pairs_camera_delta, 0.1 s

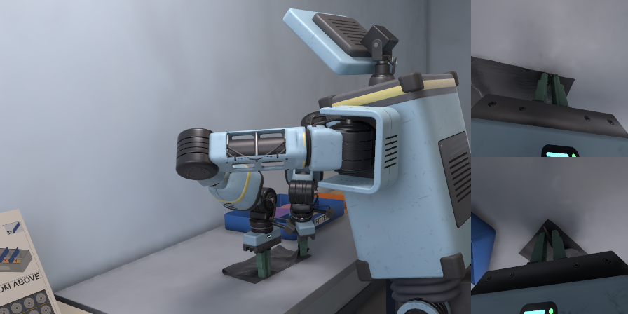R 207 287 1556, 7 89 44, 18 43 -89, 12. L 80 321 1406, 6 99 15, -67 15 -72, 10. Base. Camera 534, -5 -99 -14

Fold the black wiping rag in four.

R: position x=+0 y=+0 z=+0 rotation rx=-0.1 ry=+0.0 rz=-0.1 grip=+5 | L: position x=-4 y=+1 z=-5 grip=+10 | base forward=+0 left=+0 turn_left=+0.0
